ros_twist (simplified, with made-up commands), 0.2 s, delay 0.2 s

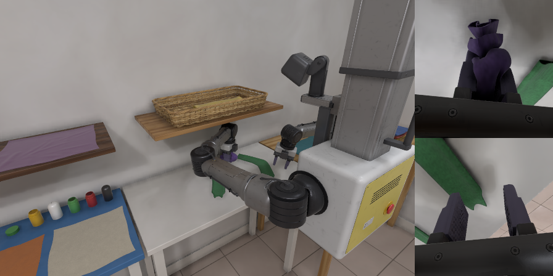R 383 -140 71, 18 9 -98, -80 -57 -19, 46. L 614 19 49, 5 0 -100, 48 -88 2, 18. Base. Camera -268 648 664, 79 -45 -41, -51 -86 -4

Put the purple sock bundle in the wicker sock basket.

right_twist: {linear: {x: 0.000, y: 0.000, z: 0.000}, angular: {x: 0.00, y: 0.00, z: 0.00}}
right_gripper: {position: 0.046}
left_twist: {linear: {x: -0.150, y: 0.001, z: 0.037}, angular: {x: 0.01, y: -0.25, z: -0.23}}
left_gripper: {position: 0.012}
cmd_vel: {linear: {x: 0.000, y: 0.000}, angular: {z: 0.00}}
